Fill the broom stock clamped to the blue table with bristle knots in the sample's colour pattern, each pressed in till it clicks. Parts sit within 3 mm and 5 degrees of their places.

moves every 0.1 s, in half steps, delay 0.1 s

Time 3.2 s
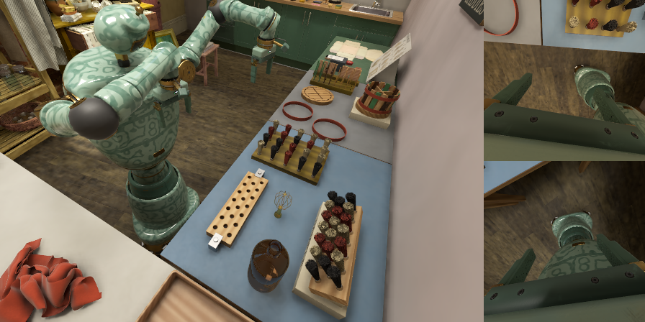C546 R446624416500600500440500420110e423576348 L528611485499600500439499421110e476561536

hold
R498496500 L498494500e495490497
R498484500e488472503 L498484500e488472494
R497470503500500498500e479448507 L497470503e488458494
R497458503e475438508 L497458503500500498500e489450498
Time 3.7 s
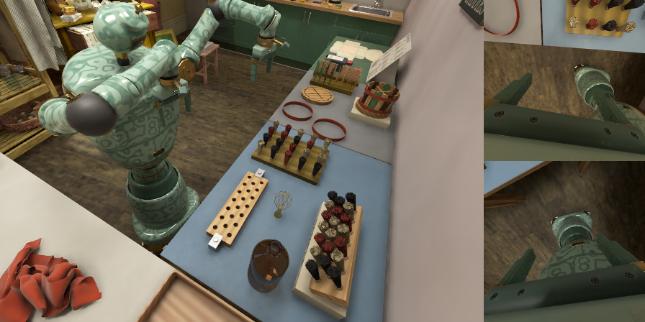C546 R446621416500600500440500420110e422574349 L528608485499600500439499421110e475558535

R496450501e476434510 L497448503e491446498
R500444500e476434510 L498444500e500456502
R500448500e477438509 L500448498e503462503
R500454500e481446508 L500454500e502460502
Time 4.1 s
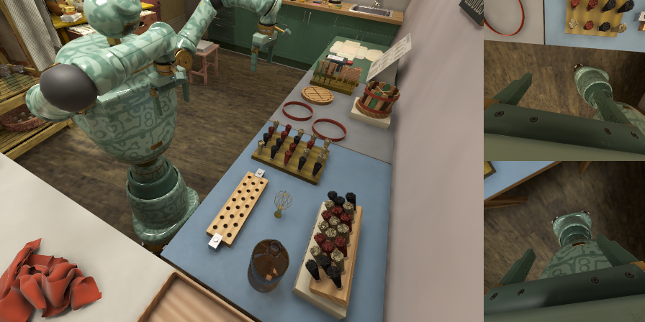C546 R446610417501600499440500420110e416560351 L527597485500600499439499421110e474547535

R500458500e485450507 L500458500e495452497
R500458500e485452507 L500458500e495452497
R498458500e487454505 L500458498e498456498
R498458500e487454505 L500458498e498454498
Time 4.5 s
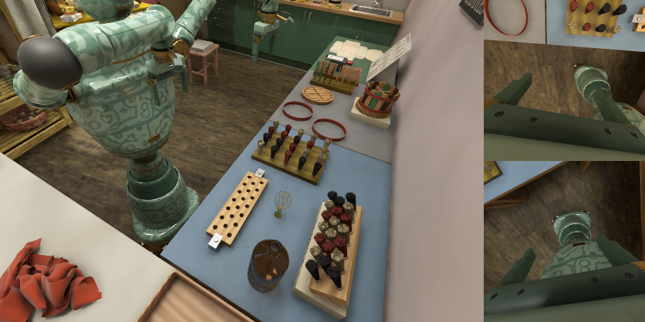C546 R446601417501600499440500420110e413548352 L528588485500600499439499421110e474538535

R500458500e487452505 L500458500e497452497
R500456498e487452507 L500456500e500456498
R500458498e487454505 L500458500e500458498
R502462500e489456507 L500462500e500458498
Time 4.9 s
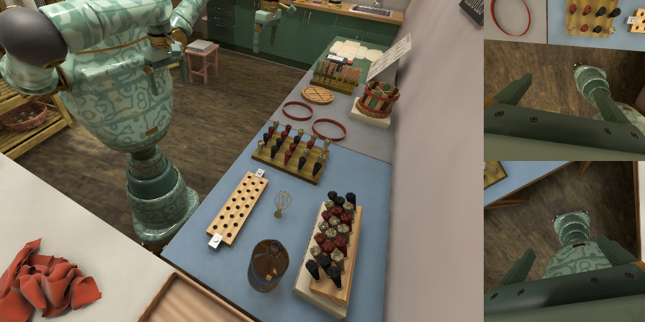C546 R446592416501600499440500420110e410538354 L528579485500600499439499421110e473528534

R500468500e493458506 L500468498e499456496
R500476500e495466503 L500476498e502462498
Re496480501
L500498500
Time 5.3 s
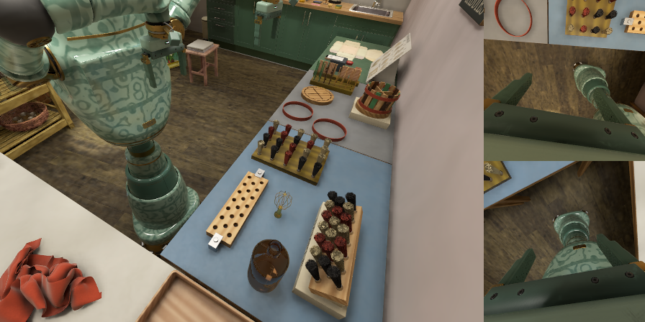C546 R446586416501600499440500420110e408529355 L528573485500600500439500421110e473519533

hold
hold
hold
R485508481
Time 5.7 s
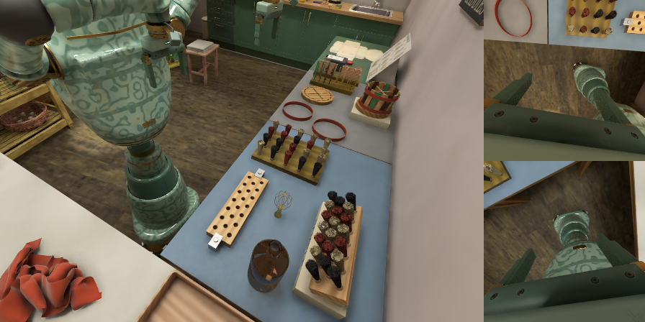C546 R446586416500600499440500420110e408529355 L528573485500600499439499421110e473519534

R472522459
R459534437
R450540423
R446544416
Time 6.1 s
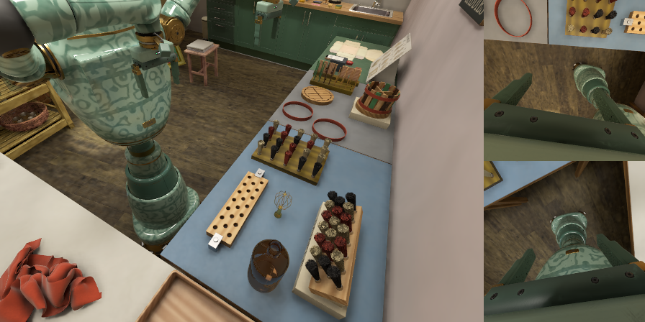C546 R439592407501600500440500420110e403531347 L528573485500600499439499421110e473519534

R444546416
R444546416
R446546416
R446546416
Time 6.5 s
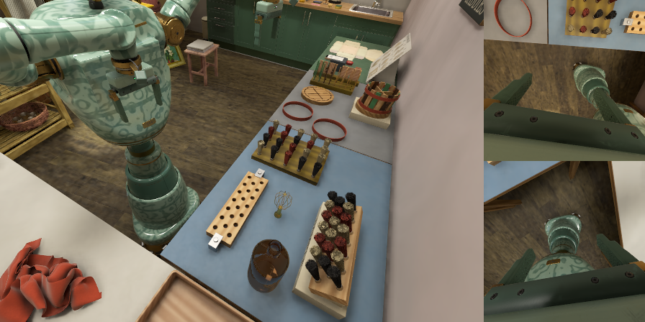C546 R428602389501600500440501420110e387538332 L528573485500600499439499421110e473519534

R444544414
R444544414
R444546414
R446546414
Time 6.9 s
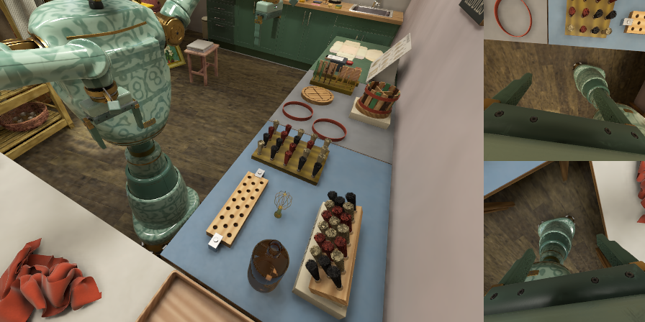C546 R416611371501600500440501420110e365547323 L528573485500600499439499421110e473519534

R444546414
R444546414
R444546416
R447544420
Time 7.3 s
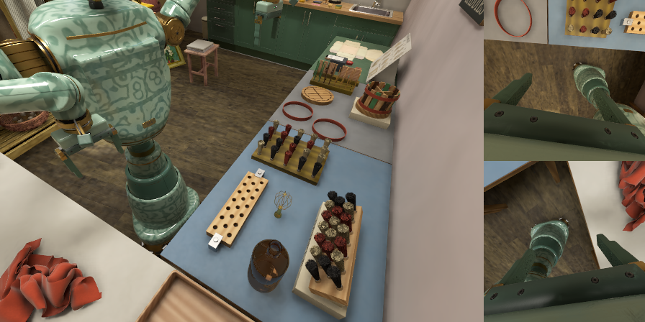C546 R404622353501600501440501420110e342556321 L528573485500600499439499421110e473519534

R452540425
R462530439
R471522455
R484512475
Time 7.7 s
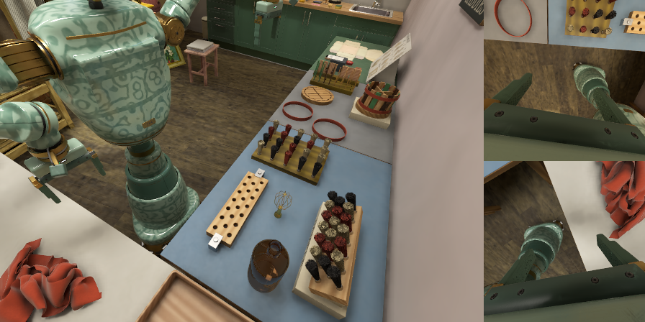C546 R395629340501600500440501420110e325565325 L528573485500600499439499421110e473519534

hold
hold
hold
hold
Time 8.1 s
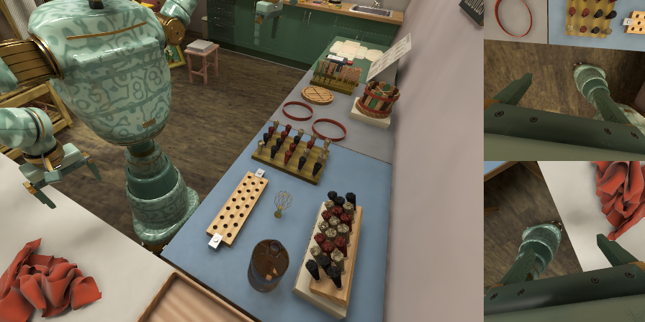C546 R394630338500600500440500420110e323566326 L528573485500600499439499421110e473519534

hold
L499500506500498502500
L501508520500492502500
L503518538498484500500e494522530
L500530555498476500500e494536545
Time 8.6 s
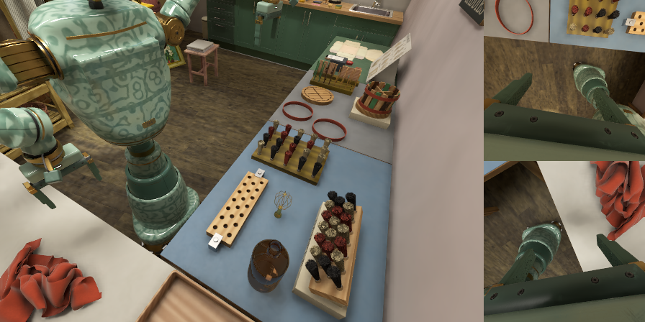C546 R394630337500600500440500420110e323566326 L528574487499600500442499418110e473519534

L499546566499470504500e492546553
L493562567497466507500e492558557
L489578562498466509500e495574559
L484594547498466511500e502586553
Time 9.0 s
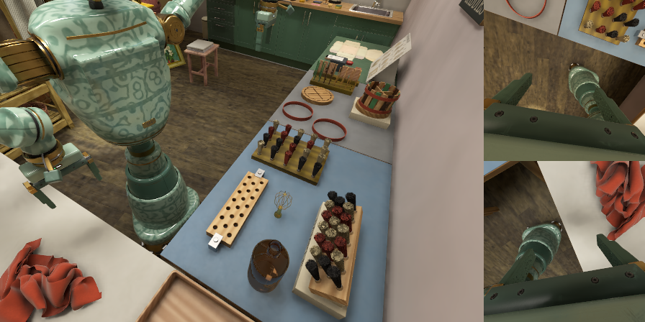C546 R394630338500600500440500420110e323566326 L527586501496600497462496407110e471529545

L481606523498470511500e510596543
L476610495498474511500e517602531
L474606469500480510500e528606514
L475596442502488508500e538598495
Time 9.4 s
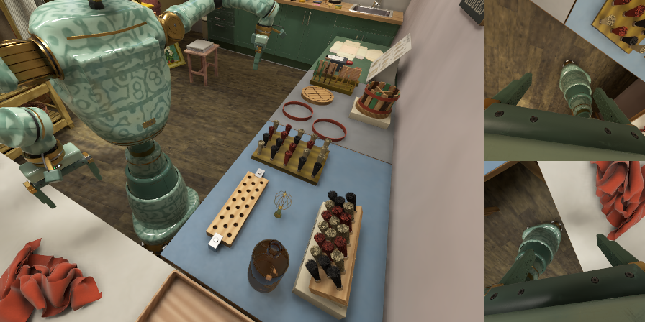C546 R394630338500600500440500420110e323566326 L523608503489599494483492402110e473549555

L476584421503494503500e548590477
L478568411504500499500e549580464
L481550406505504495500e551568456
L482534410504504491500e548546450
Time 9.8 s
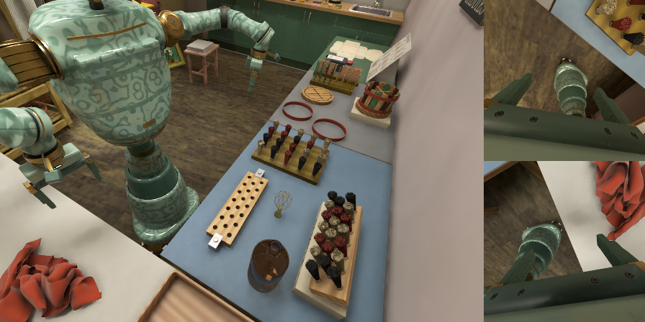C546 R394630338500600500440500420110e323567326 L518625486488599496486494401110e483569551

L483522418503506487500e542526451
L486512429503506487500e535514457
L489504443502506489500
L491500461500504492500
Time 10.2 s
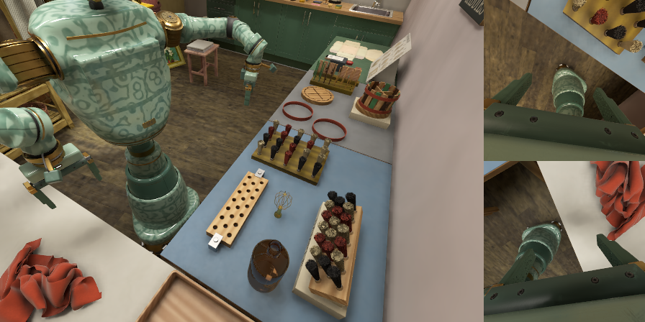C546 R394630337500600500440500420110e323566326 L515629469497600500482499402110e492576540

L495500479501502494500
L498500492
L500500498
hold
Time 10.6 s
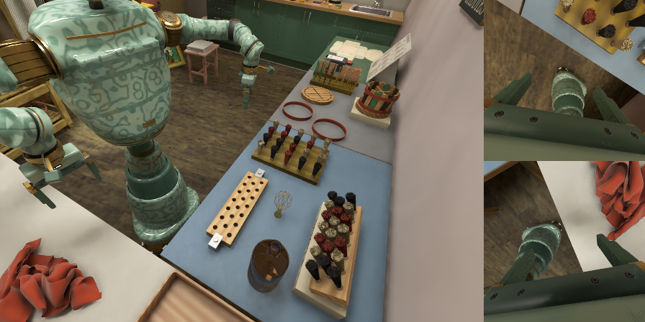C546 R394630338500600500440500420110e323566326 L514629465500600500480500402110e495578536

hold
B501501498
B505502492
B511504483
B517507474
B522509467
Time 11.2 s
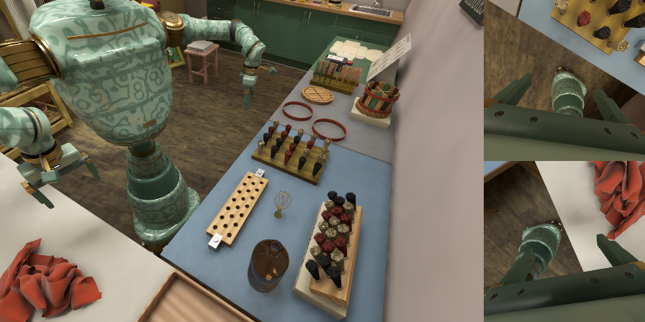C546 R393630337501600500438500422110e322566327 L516629461500600500478500402110e499578532

B526511461
B528512457
B529512455
B529511456
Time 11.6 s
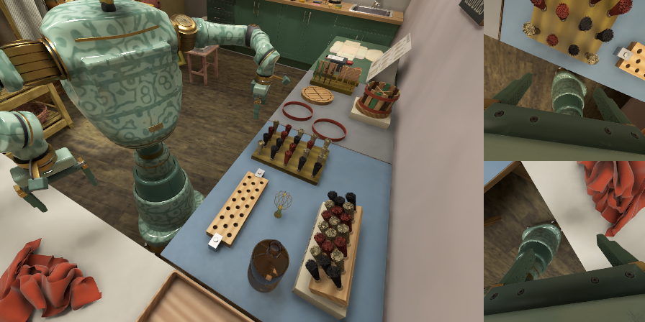C546 R392630333500600500430500429110e319566332 L528629443500600500467500405110e519578516

B527511459
B524510463
B520508470
B514506479
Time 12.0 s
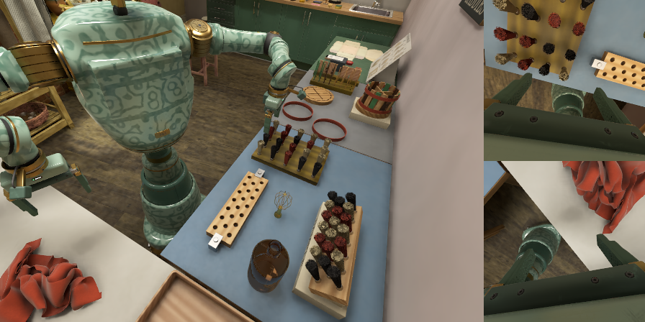C546 R389630329500600500421500438110e317566337 L537630422500600500456500410110e538578495

B508503488
hold
hold
hold
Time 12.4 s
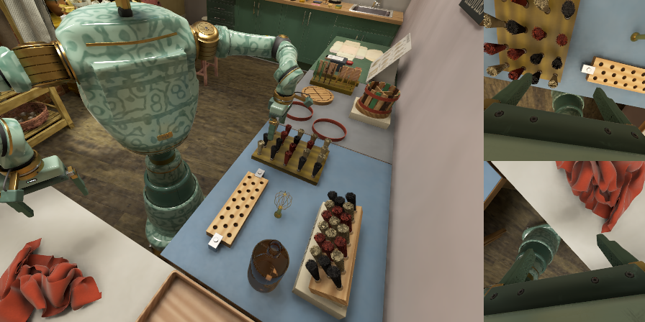C546 R388630328500600500419500442110e316566339 L540629414500600500452500412110e543578487

hold
hold
hold
L498498501
